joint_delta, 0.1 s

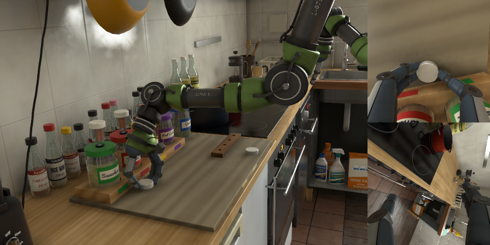R joints 37 -21 141 0 -111 -1, 352 -423 230, 61 -45 -65, 53 -38 76, 126, tips 0 -75 146, 12 74 147, -12 74 147. L joints 18 12 77 -36 -71 -112, 526 432 26, 0 0 -100, 18 98 0, 33, tips 0 25 144, 12 -25 146, -12 -26 146. Torso joints 816. Base. Camera -113 1100 460, 57 -77 -28, -81 -58 -6

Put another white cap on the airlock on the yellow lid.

Ri500500500m500500500 L499494564513459454485t500476491i500522493m500521493 B500500500
